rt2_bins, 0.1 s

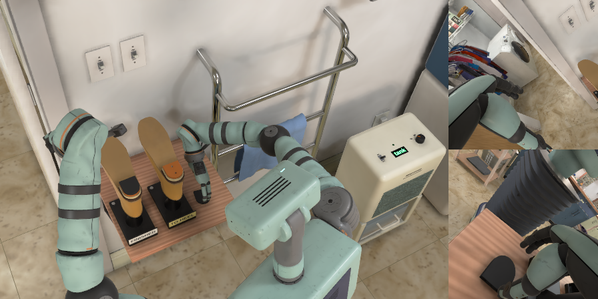R 523 -210 52, -1 0 -100, -88 48 1, 64, tips 12 1 105, 18 77 106, 3 77 105. L 487 213 652, 0 0 -100, -100 0 0, 81, tips 13 10 103, 18 -89 104, 3 -90 105. Base. Camera -166 504 1559, 40 -46 -79, -73 -69 4

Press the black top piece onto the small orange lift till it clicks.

0 128 129 121 129 127 128 53 128 128 128 128 128 128 128 128 128 128 128 128 128 128 128 0 128 128 128 128 128 128 128 128 128 128 128 128
